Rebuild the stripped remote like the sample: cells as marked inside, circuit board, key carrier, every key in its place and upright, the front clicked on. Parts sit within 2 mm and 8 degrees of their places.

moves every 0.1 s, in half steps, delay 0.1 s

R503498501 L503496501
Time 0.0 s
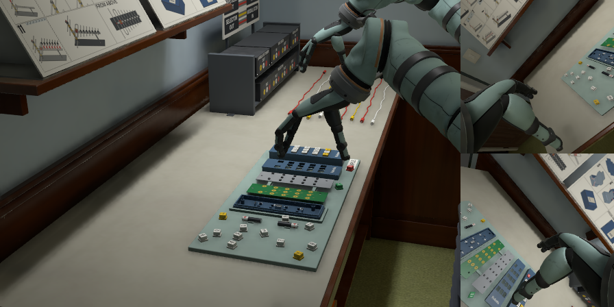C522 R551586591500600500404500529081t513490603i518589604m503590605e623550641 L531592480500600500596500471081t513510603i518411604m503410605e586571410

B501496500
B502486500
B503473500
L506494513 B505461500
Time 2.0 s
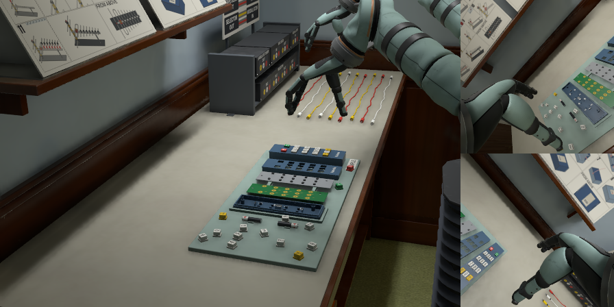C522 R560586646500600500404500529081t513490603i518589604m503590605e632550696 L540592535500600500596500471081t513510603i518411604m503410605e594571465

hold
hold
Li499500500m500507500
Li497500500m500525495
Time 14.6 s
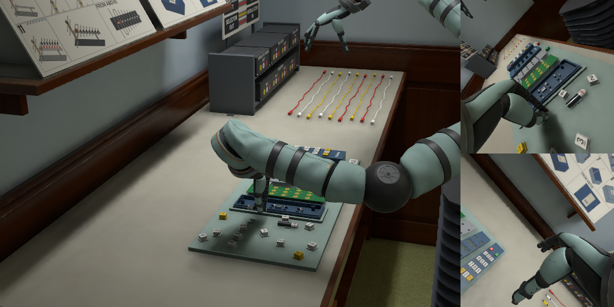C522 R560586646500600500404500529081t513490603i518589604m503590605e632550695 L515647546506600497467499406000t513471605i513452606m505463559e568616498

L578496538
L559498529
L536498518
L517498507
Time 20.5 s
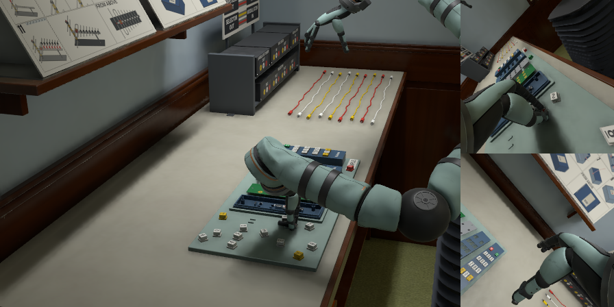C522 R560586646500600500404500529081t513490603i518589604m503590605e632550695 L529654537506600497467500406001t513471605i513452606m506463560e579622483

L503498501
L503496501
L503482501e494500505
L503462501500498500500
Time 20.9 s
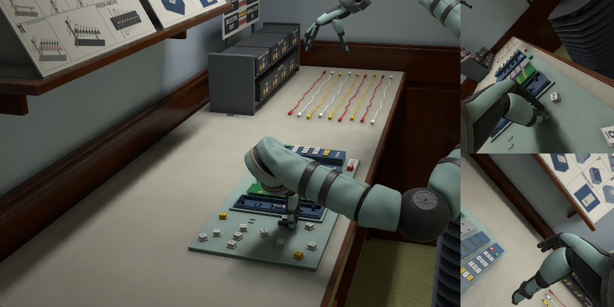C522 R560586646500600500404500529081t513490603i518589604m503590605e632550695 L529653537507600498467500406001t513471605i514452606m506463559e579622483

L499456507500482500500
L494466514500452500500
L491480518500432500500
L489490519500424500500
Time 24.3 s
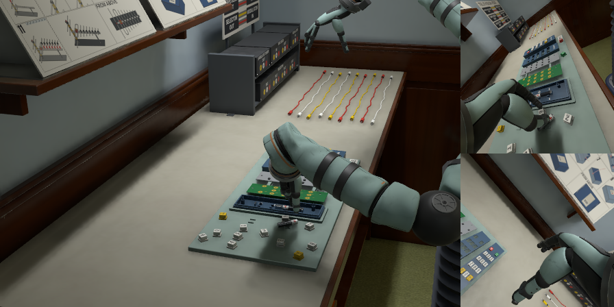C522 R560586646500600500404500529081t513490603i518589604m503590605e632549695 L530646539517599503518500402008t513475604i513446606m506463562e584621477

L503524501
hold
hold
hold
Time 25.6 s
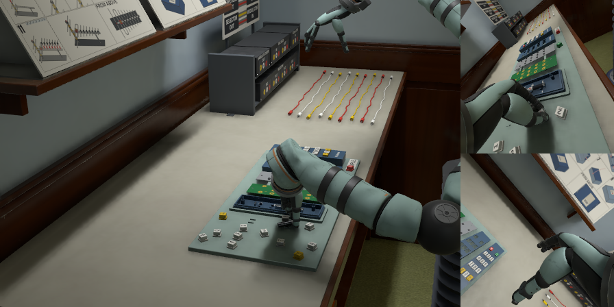C522 R560586646500600500404500529081t513490603i518589604m503590605e632550695 L530653539515599502518499402001t513471605i513452606m506463561e586625478

L504494500498500514500
L504482500497500517500e508508498
L503464501
L499460507499484503500
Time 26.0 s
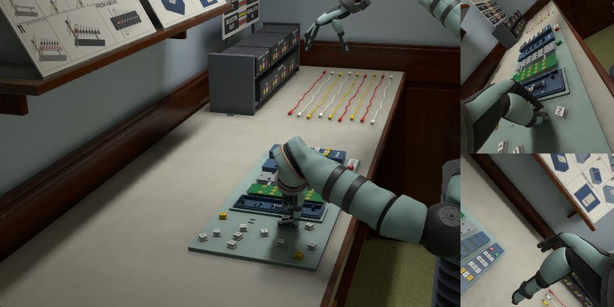C522 R560586646500600500404500529081t513490603i518589604m503590605e632549695 L530652539508600501518500402001t513471605i513452606m506463559e588626477

L493470512500458500500
L488480517500440500500
L487490519500430500500e505504497
L486496522501426502500e500508504
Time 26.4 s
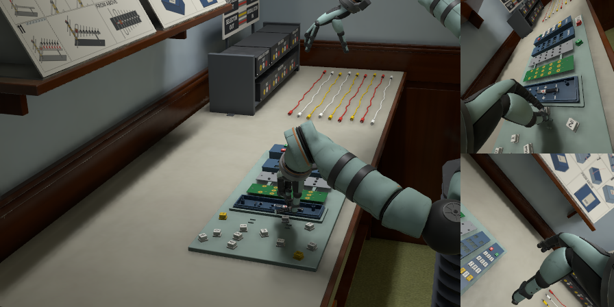C522 R560586646500600500404500529081t513490603i518589604m503590605e632549695 L528646541506600502545499410001t513471605i513452606m506463559e588623474

L486496522501426502500e493504508
L486496522501426502500e484502517
L484496523501426502500e474504528
L484496523500426500500e465504539
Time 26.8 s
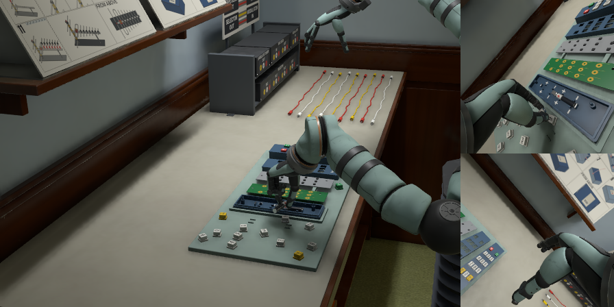C522 R560586646500600500404500529081t513490603i518589604m503590605e632550695 L524646546504600505586500448001t513471605i513452606m506463559e587623476

L486496522500424500500e459504549
L486496522499424503500e456506557
L486498522498426501500
L484496523498426501500
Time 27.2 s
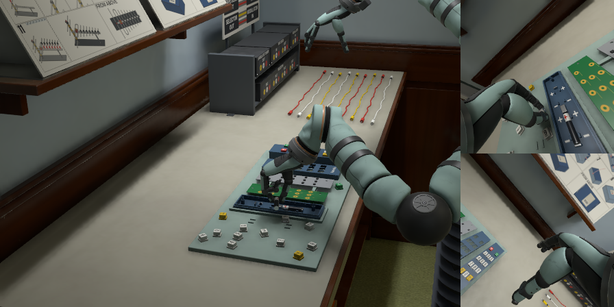C522 R560586646500600500404500529081t513490603i518589604m503590605e632549695 L521646551500600507600500503001t513471605i513452606m506463559e579624485

L484496523498426501500
L489496519498438501500
L494496514498458501500e471476541
L497496508498470501500e474464524
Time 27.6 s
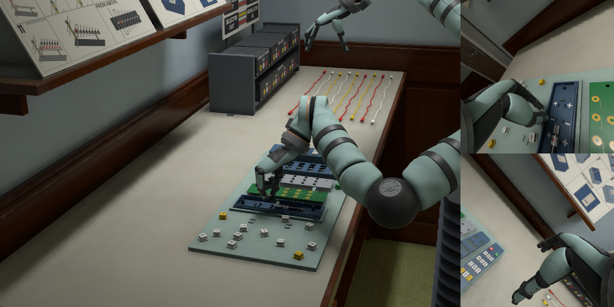C522 R560586646500600500404500529081t513490603i518589604m503590605e632549695 L517646555496600506585500553001t513471605i513452606m506463559e570624500

L498496505500476500500e477462518
L497496508500476500500e477460518
L499494516500478500500e466412517
L502498519501480497500e460348519
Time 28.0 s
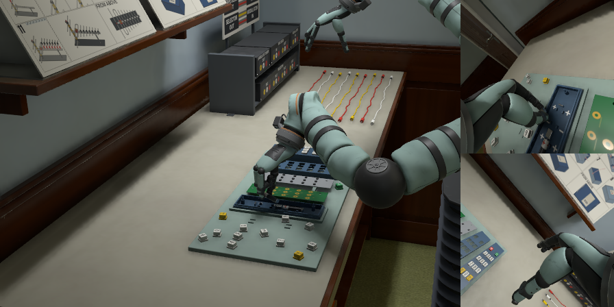C522 R560586646500600500404500529081t513490603i518589604m503590605e632549695 L516646557494600504572501570001t513471605i513452606m506463559e565615504

L499498507501478497500e470316534
L497496499501478497500e487332555
L495492494502478499500e499368567
L494488496500478500500e505406571
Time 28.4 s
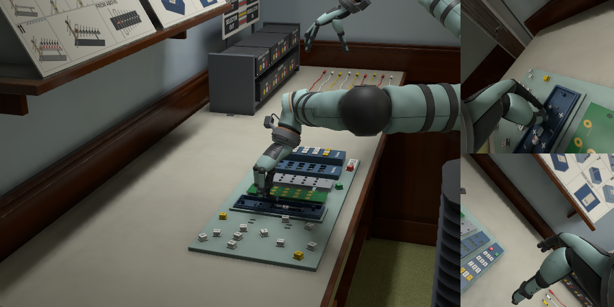C522 R560586646500600500404500529081t513490603i518589604m503590605e632549696 L515647560495600503560500580001t513471605i513452606m506463559e559580512

L496492500500478500500e507436570
L495494504500478500500e507458565
L495496504500474500500e507472565
L496494506500474500500e508478567
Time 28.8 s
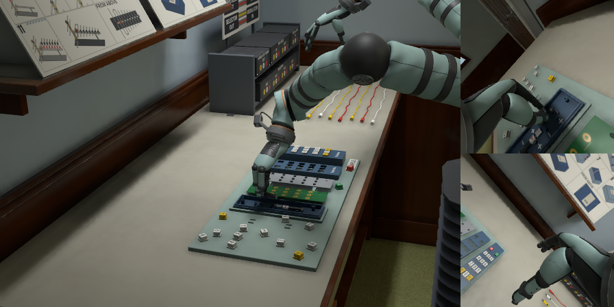C522 R560586646500600500404500529081t513490603i518589604m503590605e632549695 L513646560494600503545500589001t513471605i513452606m506463559e560563526

L498496505500484500500
L501496502
hold
hold
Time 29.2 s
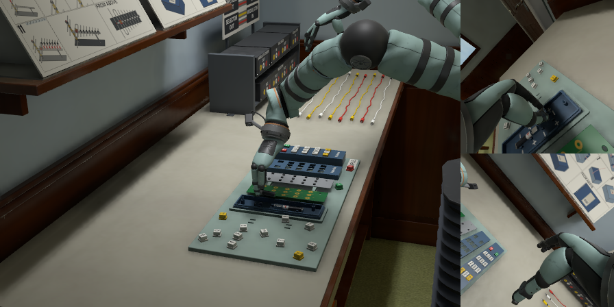C522 R560586646500600500404500529081t513490603i518589604m503590605e632549695 L513646561493600502533500594001t513471605i513452606m506463559e562560534

hold
hold
L501498497
hold
L503498496
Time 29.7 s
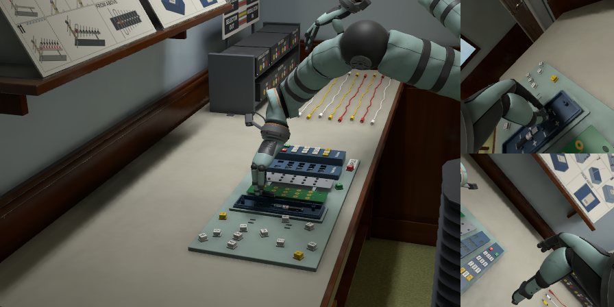C522 R560586646500600500404500529081t513490603i518589604m503590605e632549695 L512646561493600502533500594001t513471605i513452606m506463559e562560534

hold
hold
hold
L503512501501500506500e502498528
L501526502503498510500e507492548
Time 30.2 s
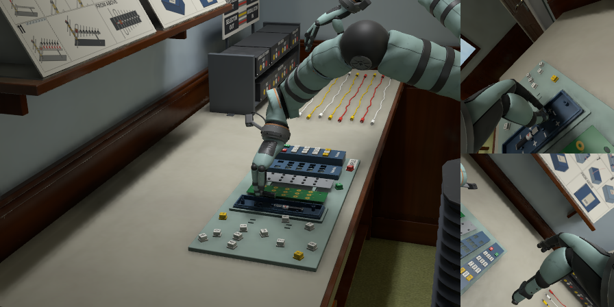C522 R560586646500600500404500529081t513490603i518589604m503590605e632549696 L513646561493600502533500594001t513471605i513452606m506463559e562559536

L501524502e506500539
L502516499501500502500
L503508496
L503502496
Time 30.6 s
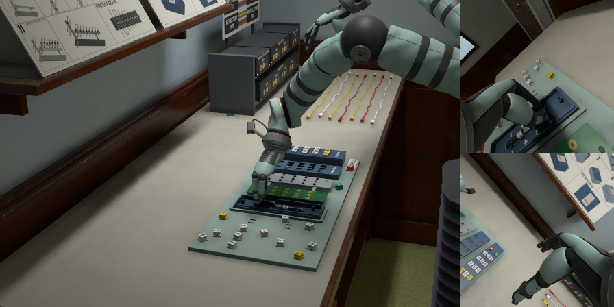C522 R560586647500600500404500529081t513490603i518589604m503590605e632549695 L512651561489599503533501595001t513471605i513452606m506463559e563559541

L504500498
hold
L504498498
hold
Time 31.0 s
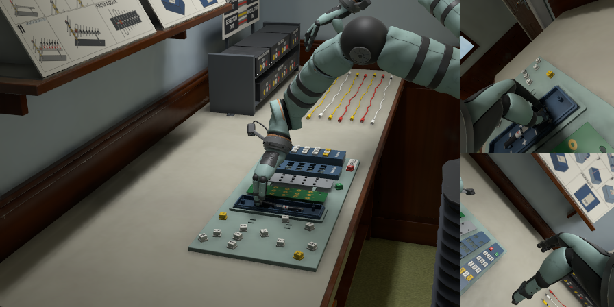C522 R560586646500600500404500529081t513490603i518589604m503590605e632549696 L513652561489599503533500595001t513471605i513452606m506463559e563559541

hold
hold
L502500499t500498499i500502499
Lt499500500i500500501
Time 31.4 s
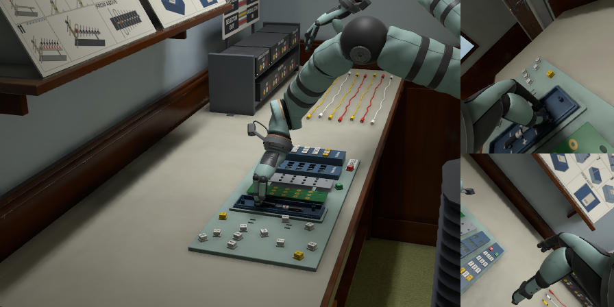C522 R560586646500600500404500529081t513490603i518589604m503590605e632549696 L513652561489599503533500595001t513471605i513452606m506463559e563559540

Lt500501500i500499500
Lt500502500i500498500
Lt500503500i500498499
L502498499t500504500i500497500
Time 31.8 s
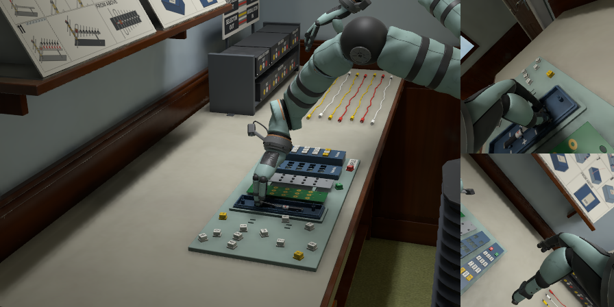C522 R560586646500600500404500529081t513490603i518589604m503590605e632549696 L513652561489599503533500595003t513472605i513450606m506463559e563559541

L502492499t500506500i499494500m500500501
L502482499m500500502
L504464498t500501500i500497500
L504446498m500500502
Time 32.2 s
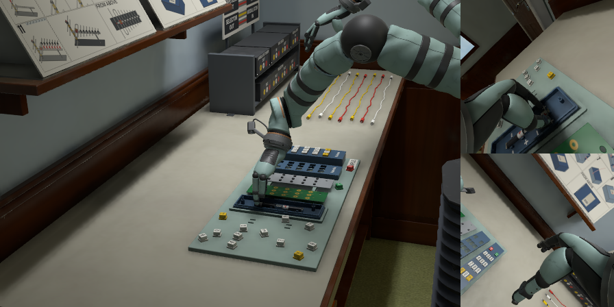C522 R560586646500600500404500529081t513490603i518589604m503590605e632549695 L513649561489599504533500594012t513478605i513445606m506463561e564557540

L502426499
L502416499i500501500
L502424499t500499500
L502442499
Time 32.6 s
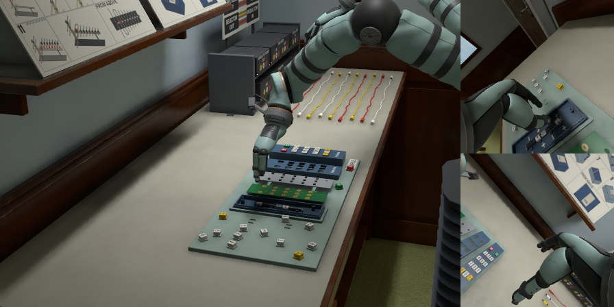C522 R560586646500600500404500529081t513490603i518589604m503590605e632549695 L513633561489599504533500594010t513477605i513445606m506463562e568547536

L501468497
hold
L500496500
hold
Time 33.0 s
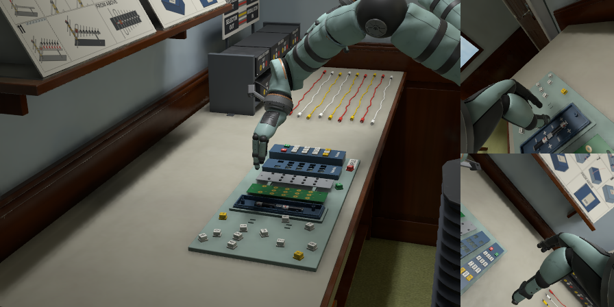C522 R560586646500600500404500529081t513490603i518589604m503590605e632549695 L513629561489599504533500595009t513476605i513446606m506463562e569545535

hold
L506502504499504498500
L516510519501512493500
L529520542503522483500
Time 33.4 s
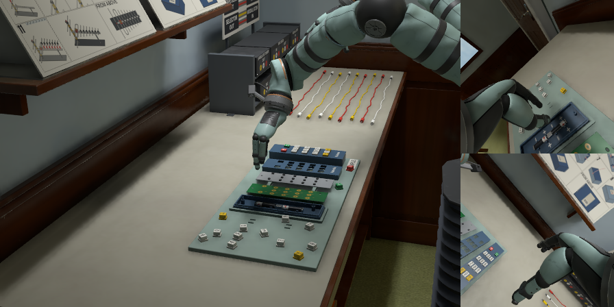C522 R560586646500600500404500529081t513490603i518589604m503590605e632549696 L513630562490599503535500594009t513476605i513446606m506463562e569546536

L543530561505534473500
L558536579508546465500e478540506
L576536592510558457500e474550501
L587532598512572452500e473556500
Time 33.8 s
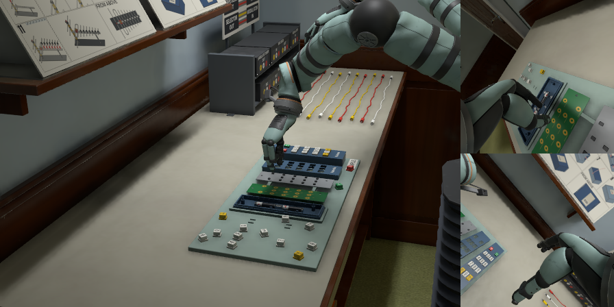C522 R560586646500600500404500529081t513490603i518589604m503590605e632550695 L525637577514599506559486579009t513476605i513446606m506463562e567550538

L592524593515586448500e472566498
L590512581519596447500e470578488
L583498566521604448500e472586483
L569482551528610453500e476590478
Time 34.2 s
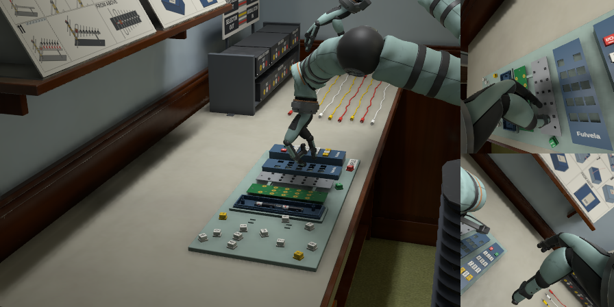C522 R560586646500600500404500529081t513490603i518589604m503590605e632550696 L546641596552585492584452525009t513476605i513446606m506463562e561563537

L550470536536612460500e480596472
L528462517545608469500e486596467
L507458501550604478500e493596463
L487458482552598488500e500594462
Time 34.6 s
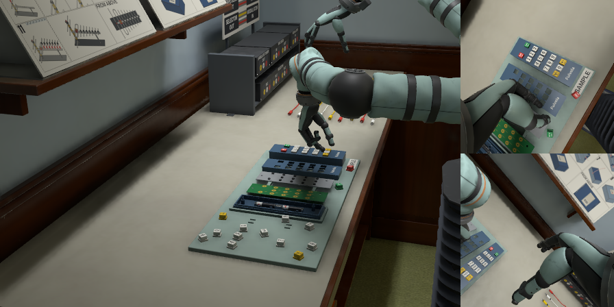C522 R560586646500600500404500529081t513490603i518589604m503590605e632549696 L555634603555577467555437446009t513476605i513446606m506463562e557582532

L468466466555590498500e505590460
L455472453553578508500e511584459
L447480441550568516500e516576459
L445488433545558520500e519568462
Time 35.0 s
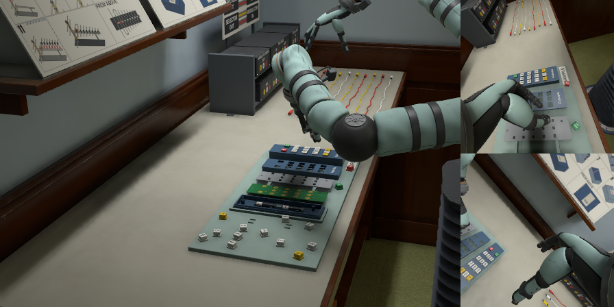C522 R560586646500600500404500529081t513490603i518589604m503590605e632550696 L546628595532590471505468405009t513476605i513446606m506463562e558601522

L446494430540546523500e521558465
L452500432532538525500e520548468
L460502439524530522500e517538476
L469502450518520518500e514528482
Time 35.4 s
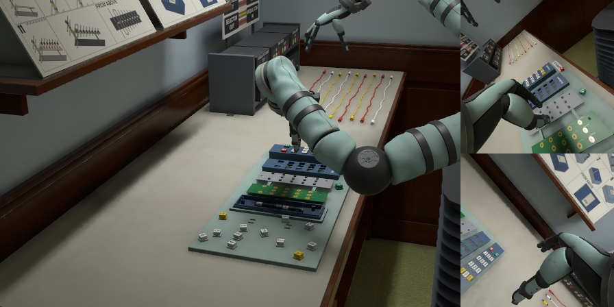C522 R560586646500600500404500529081t513490603i518589604m503590605e632549696 L534628582509599492476494403009t513476605i513446606m506463562e562614513

L478502464513514514500
L490500478506508508500
L497498490
hold
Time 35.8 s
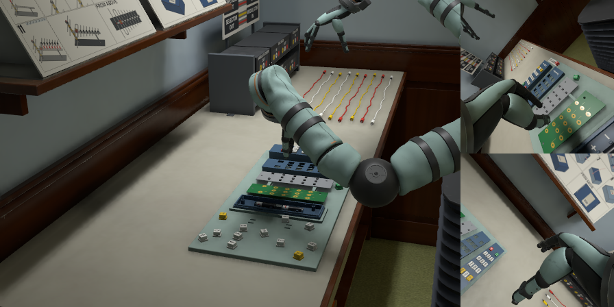C522 R560586646500600500404500529081t513490603i518589604m503590605e632549696 L529629575501600500467500406009t513476605i513446606m506463562e564619510

hold
L503498501501500502500i500499500
Lt500504500i500495501m499500504
L502496499t499514502i500483502m499497518
Lt500526500i502473500m498479536
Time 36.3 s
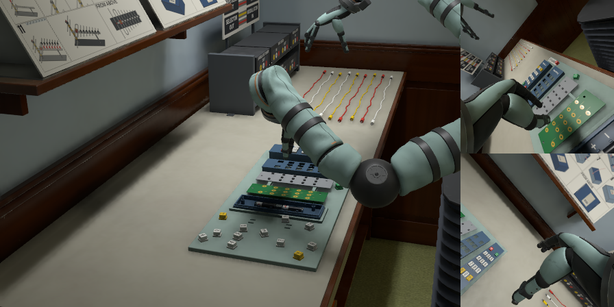C522 R560586646500600500404500529081t513490603i518589604m503590605e632549695 L529629575500600500467500406010t513477605i513444606m505463563e565619509

Lt500529498i503472497m498459537
Lt501522497i505481497m499451525
Lt500513497m500469509
Li502496499m500482501
